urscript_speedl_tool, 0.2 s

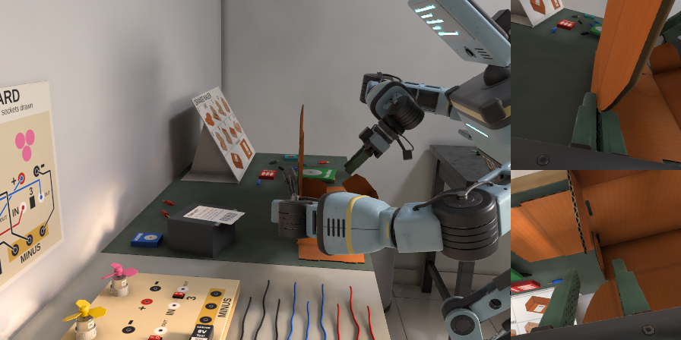R 266 344 1296, -66 75 7, -12 -1 -99, 36. L 110 389 1095, 13 22 97, 99 -1 -13, 3. Base. Camera 1232, 0 26 96, 100 -1 0

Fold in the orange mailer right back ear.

speedl(in_tool([0.119, 0.002, 0.138, 0.00, -0.03, -0.04]), a=5) # right
rq_move(172) # right
speedl(in_tool([0.000, 0.000, 0.000, 0.00, 0.00, 0.00]), a=5) # left
rq_move(254) # left
set_base([0.000, 0.000, 0.00])
